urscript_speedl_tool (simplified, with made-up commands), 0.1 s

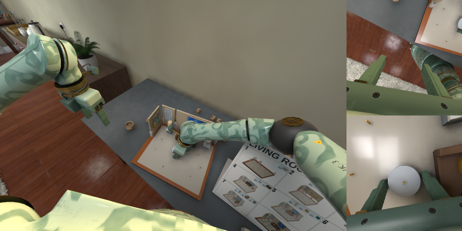R 24 612 292, -21 97 9, 43 1 90, 68. L -264 328 276, 0 100 0, 92 1 -40, 70. Base. Head 12 49. Camera 649, 0 75 66, 100 0 0

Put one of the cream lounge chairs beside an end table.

right: speedl(in_tool([0.022, -0.001, -0.087, 0.00, 0.00, 0.00]), a=5)
right: rq_move(98)
left: speedl(in_tool([0.000, 0.000, 0.000, 0.00, 0.00, 0.00]), a=5)
left: rq_move(92)
set_base([0.000, 0.000, 0.00])
set_head([0.00, 0.00])
